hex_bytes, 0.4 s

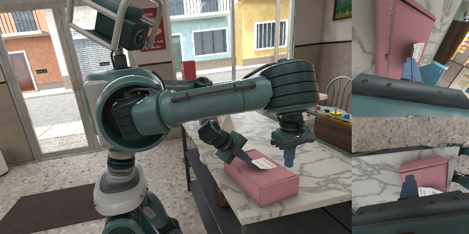R 334 393 600, 1 100 2, -96 2 -29, 0. L 225 413 683, 68 70 20, 67 -71 21, 0. Base. Camera 530, -3 30 95, 99 11 0

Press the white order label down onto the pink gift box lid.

38181B92480F7F37FFFF47FA7A382E800800800FFF800800800
